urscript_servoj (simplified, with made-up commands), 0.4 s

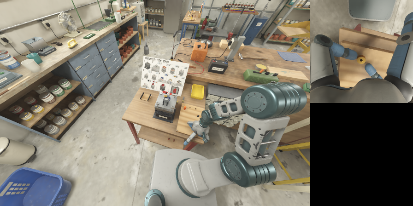R joints 72 -90 24 141 0 15 -31, 346 -80 -10, 0 0 -100, 65 76 0, 32, tips 0 -26 127, 124 0 138, 0 26 127, -123 0 139. Torso joints 579. Base. Camera 13 175 747, 60 10 -80, 16 -99 0
servoj([1.2514, -1.5666, 0.4205, 2.4668, -0.0027, 0.2562, -0.5487])
rq_move(203)
set_thumb([0.000, -0.026, 0.127])
set_index([0.124, 0.000, 0.138])
set_middle([0.000, 0.026, 0.127])
set_ring([-0.123, 0.000, 0.139])
set_torso([0.579])
set_base([0.000, 0.000, 0.0000])

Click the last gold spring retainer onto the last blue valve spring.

servoj([1.2514, -1.5671, 0.4268, 2.4668, -0.0027, 0.2476, -0.5483])
rq_move(206)
set_thumb([0.000, -0.024, 0.127])
set_index([0.124, 0.000, 0.137])
set_middle([0.000, 0.025, 0.128])
set_ring([-0.124, 0.000, 0.137])
set_torso([0.577])
set_base([0.000, 0.000, -0.0005])
